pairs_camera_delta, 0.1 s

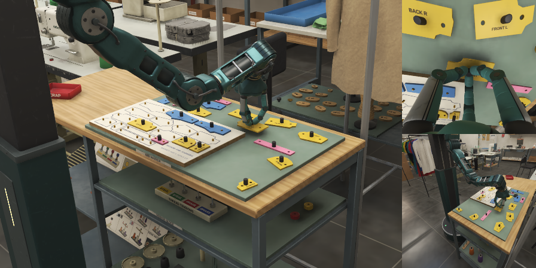R 157 -44 1681, 6 90 42, 42 36 -83, 6, tips 0 -11 152, 9 5 152, -11 6 152. Base. Camera 725, -5 -91 -42

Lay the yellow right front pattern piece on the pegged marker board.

position x=-12 y=-16 z=-3 rotation rx=-0.1 ry=+0.0 rz=+0.0 grip=-6 thumb thumb_x=+0 thumb_y=+12 thumb_z=-7 index index_x=-16 index_y=-10 index_z=-11 middle middle_x=+16 middle_y=-9 middle_z=-10 | base forward=+0 left=+0 turn_left=+0.0
